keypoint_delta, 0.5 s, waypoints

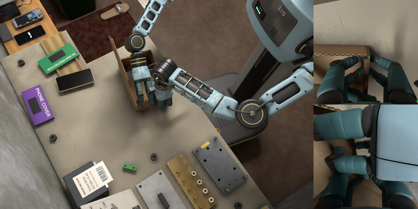R 16 1033 445, 22 47 -86, 12 -88 -45, 0, tips 18 1 127, 19 10 133, -19 11 132, -19 0 129. L 72 1080 475, 1 100 -3, 38 -4 -92, 2, tips 18 10 126, 19 -9 127, -19 -10 127, -19 9 126. Base. Camera 1114, 5 92 39, 100 -5 0

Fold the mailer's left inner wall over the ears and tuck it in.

R498516502500501500500501499t500519486i500454461m500455464r500534470 L498508499507499492499499511t500506501i500494501m500494500r500506501 B500500500
